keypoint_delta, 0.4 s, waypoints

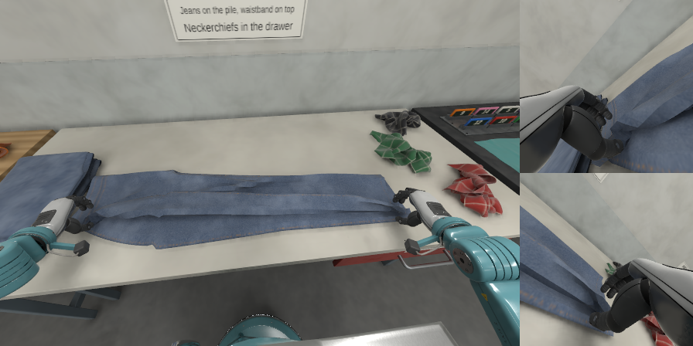R 406 460 272, 8 91 40, 18 -41 89, 38, tips 15 20 124, 21 74 125, 4 73 125. L -488 460 252, -17 90 41, 35 44 -83, 38, tips 15 -20 124, 22 -74 125, 4 -73 125. Base. Head -6 48. Camera 1328, 0 74 67, 100 0 0

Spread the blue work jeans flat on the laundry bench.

R482458510494505460494515482t500495500i500504500m500504500 L513458511514507460515518483t500504500i500496500m500496500 B500500500
